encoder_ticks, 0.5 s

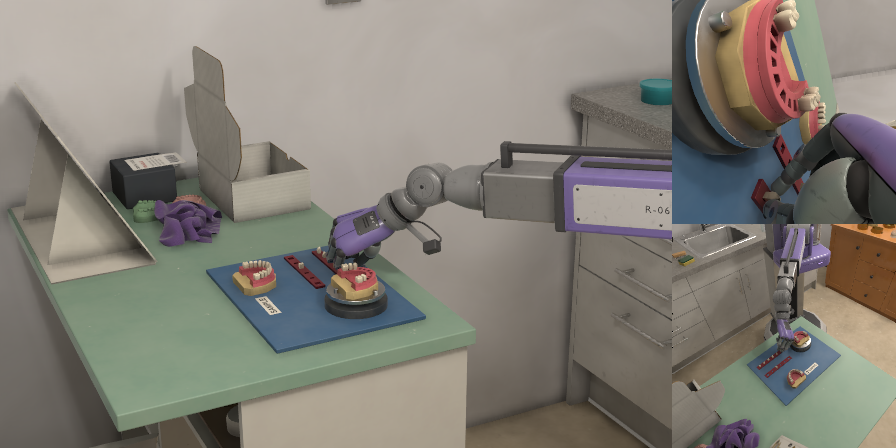R joints 36 85 98 12 -37 -64, 648 -415 28, 11 -56 -82, 98 19 0, 0, tips 15 40 122, 18 59 121, 6 37 87, -9 32 78, -18 32 70. Torso joints 599. Base. Camera 889 1336 812, -12 -92 -37, -99 14 -2
2453,3018,98,2180,1627,1315,0,15,40,122,18,59,121,6,37,87,-9,32,78,-18,32,70,599,0,0,2048

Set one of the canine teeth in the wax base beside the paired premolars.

2453,3027,98,2178,1618,1318,0,16,47,120,18,55,120,6,36,87,-9,31,78,-18,33,71,599,0,0,2048
